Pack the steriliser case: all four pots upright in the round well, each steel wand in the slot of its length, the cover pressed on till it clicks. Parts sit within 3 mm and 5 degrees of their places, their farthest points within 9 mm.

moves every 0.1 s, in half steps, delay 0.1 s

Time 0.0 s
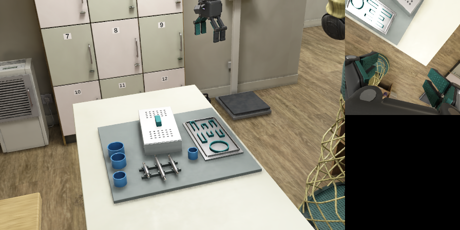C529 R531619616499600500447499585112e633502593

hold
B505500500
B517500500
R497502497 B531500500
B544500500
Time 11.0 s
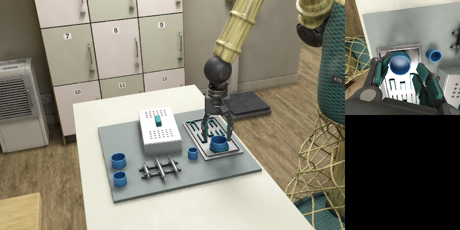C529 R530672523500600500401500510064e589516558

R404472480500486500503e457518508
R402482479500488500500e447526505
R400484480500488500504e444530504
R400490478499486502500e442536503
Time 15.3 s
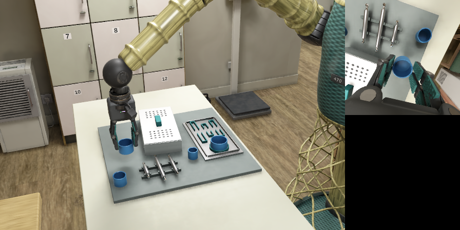C529 R458665507499600499404499472048e548547562

R600470522e565422511
R603478523e564428513
R603484523e562436512
R603490523e562442512
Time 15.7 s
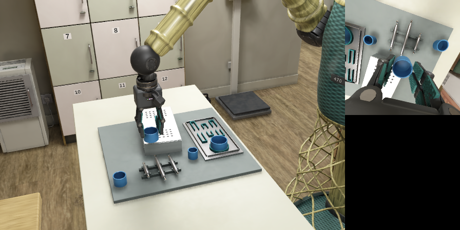C529 R480659512499600500404499472048e562530564

R603494523e561448509
R603496523e561452509
R604500522e559456510
R604506522e555462509
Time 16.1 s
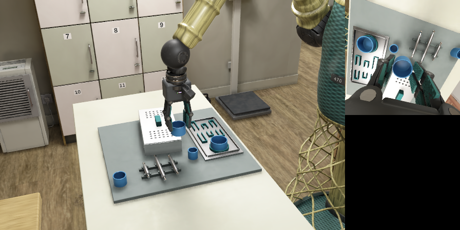C529 R502657517499600500404499472048e576518566

R601512523e551468507
R600520522e547474503
R591526520e538482499
R562532514e518494495
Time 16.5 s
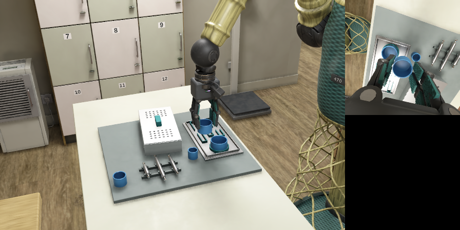C529 R524660522499600500404499472048e588511567

R534536508e498506490
R513526501e490508493
R504512500e493506497
R502502501e496502500
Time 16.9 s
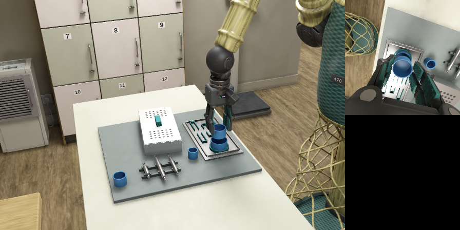C529 R533666524500600500404500472048e590511566

R500500500e498500499
Re498500499
hold
hold
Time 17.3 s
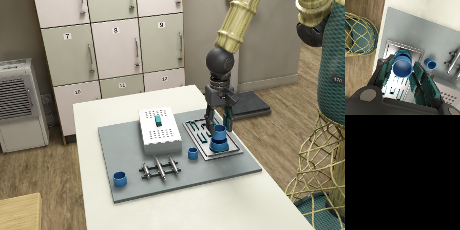C529 R533667524500600500404500472048e589511565

hold
R500508500
R501518498
R501524498
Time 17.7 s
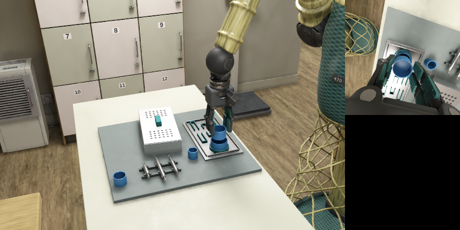C529 R533667524500600500404500472048e589511565

R501524498
R502524501
R500524500
R500520500
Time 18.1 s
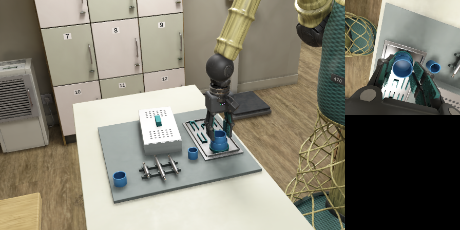C529 R533673524500600500404500472048e585514563

R500514500
R502506501
hold
hold
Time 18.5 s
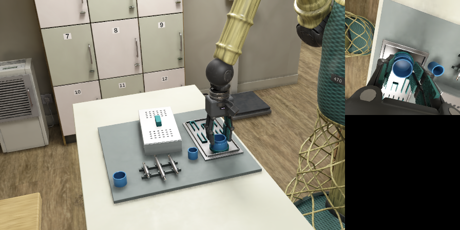C529 R533676524500600500404500472048e584516562

hold
R500500500498500499506
hold
hold
hold
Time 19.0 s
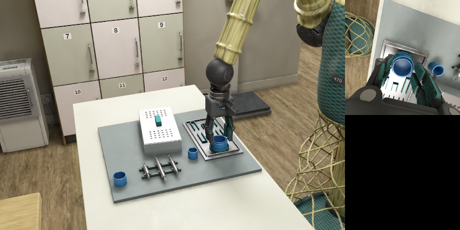C529 R533676524500600499404500472054e583516563

hold
hold
hold
R498482499e518492499
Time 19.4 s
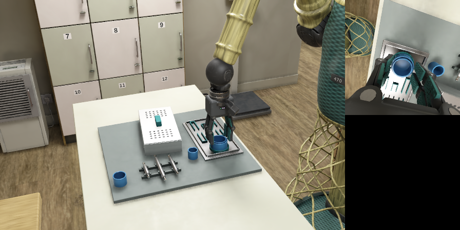C529 R533676524500600499404500472054e583516563

R492462494e526484505
R469450482e514488508
R442450468500500500503e496498505
R418462458
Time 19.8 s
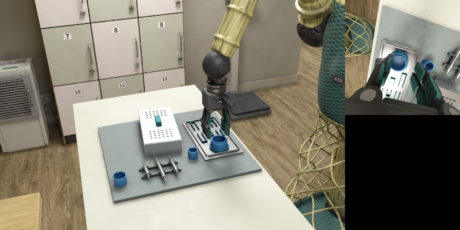C529 R528668522500600499404500472054e586514564

R410476452
R408484451
R406488450500500500503
R406494450e455548474
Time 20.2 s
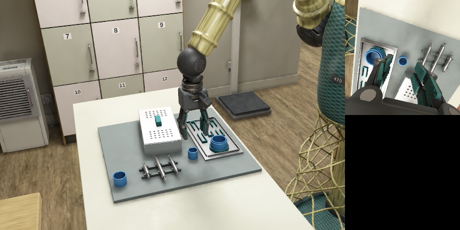C529 R509662511501600500404501472060e579519562

R406498450
R409502449
R406504450
R405508452
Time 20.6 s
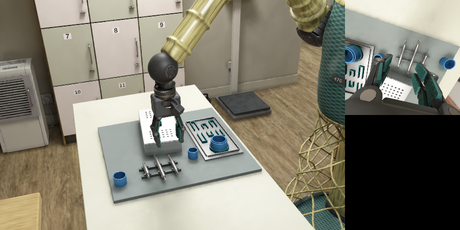C529 R489662500501600500404501471060e568530557

R406510450498500504503
R409514449
R409518449499500502500e448594473
R410526452
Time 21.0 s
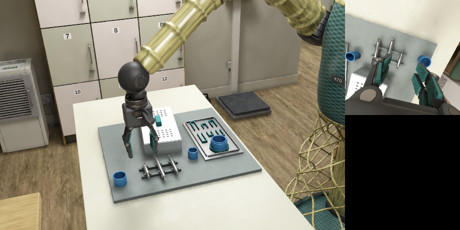C529 R469664489501600500404500471063e555547552

R417534455
R441538470
R470536485
R490524493
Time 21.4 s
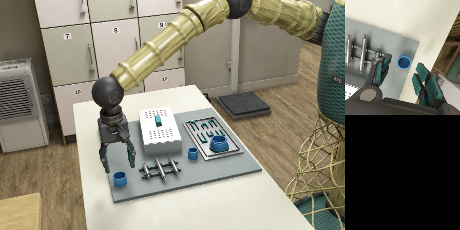C529 R453671481501600500404501471063e545569548

R497512497
hold
hold
hold
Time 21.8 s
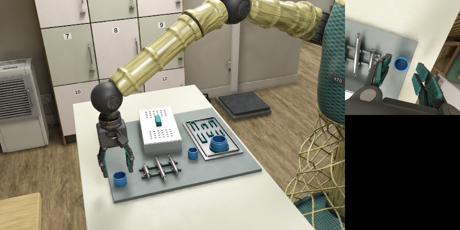C529 R453674481500600499404500471063e543573547

hold
hold
R506514501502500501500
R508526501502500501488
R506528501
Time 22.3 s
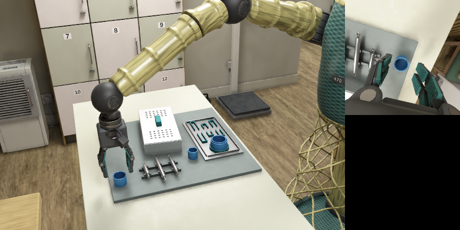C529 R453674481500600500404500471063e543573547

R500522500
R500512500
hold
R502498501500500500487
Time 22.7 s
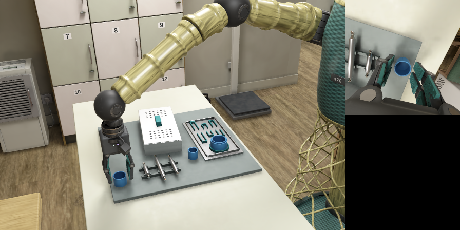C529 R454680481500600500404500471051e543575546

hold
R500500500
hold
R500500500500500500497
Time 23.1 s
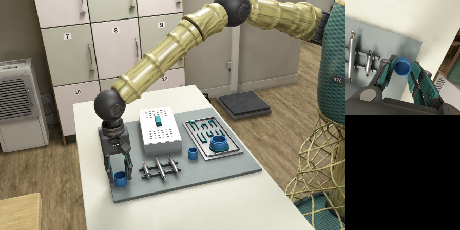C529 R454680481500600500404500471040e543575547

hold
hold
R502482501
R509462504
R532444516
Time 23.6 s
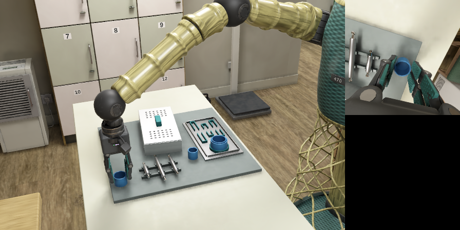C529 R454679481500600500404500471040e543574547

R558442528
R577446538
R588458543e563394515
R591468546
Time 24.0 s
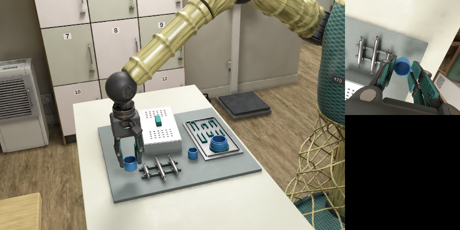C529 R464667487499600500404499471040e551555550

R595472548
R596476549
R594482550
R595486548
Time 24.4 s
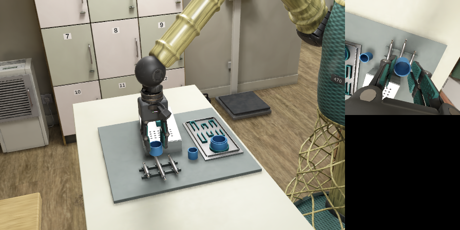C529 R484661497499600500404499471040e565535555

R595488548e561438520
R598490552
R596494549
R595500548
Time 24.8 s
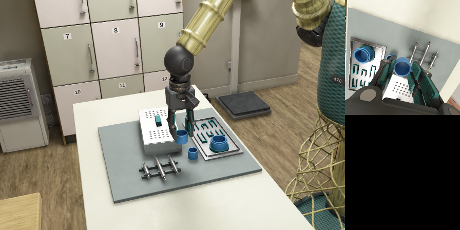C529 R504659508499600500404499472040e578521560

R594504550
R594510550e549464517
R586516544
R561528531
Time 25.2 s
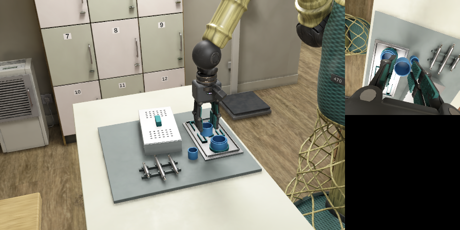C529 R524660519499600500404499472040e589511565

R532534516
R512526507
R504512502
hold
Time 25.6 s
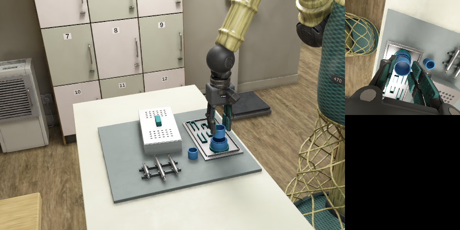C529 R533665524500600500404500472040e591510565

R500500500
hold
hold
hold
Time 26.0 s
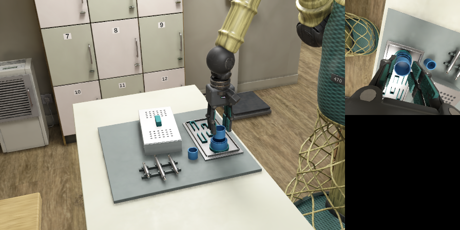C529 R533666524500600500404500472040e590511565

hold
R500508500
R497518501
R497524501
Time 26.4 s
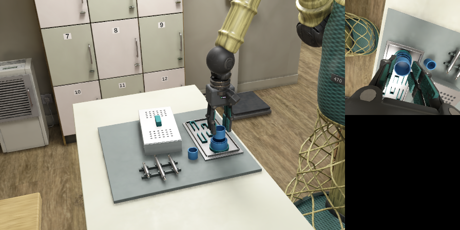C529 R533666524500600500404500472040e590511565

R499524502
R502524501
R502522501
R501518498
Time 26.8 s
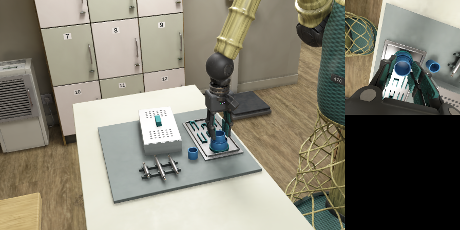C529 R533672524500600500404500472040e586514563

R500514500
R500508500
hold
hold
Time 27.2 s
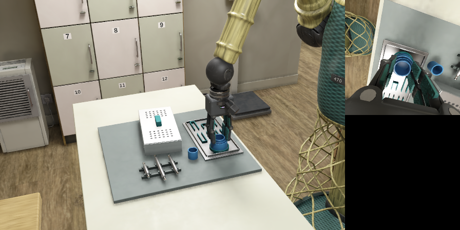C529 R533675524500600500404500472040e584515562

R502500501500502500506
hold
hold
hold
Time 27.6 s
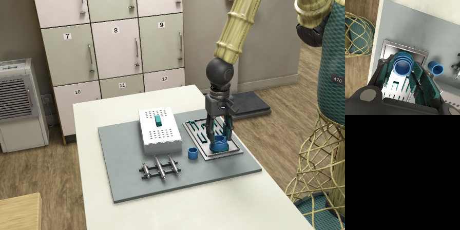C529 R533675524500600500404500472046e584515562

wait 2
R497482497
R488464493500500500505
R459462480e503496503
R429472467500500500508e481514494
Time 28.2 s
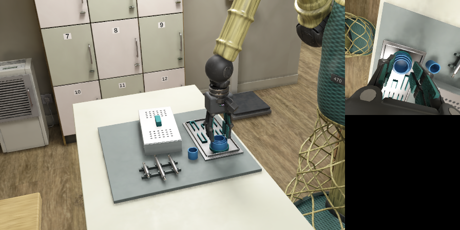C529 R532671523500600500404500472047e586514563

R411492459e461532485
R411510459e452542479
R437524470e457540479
R466530483e468532484
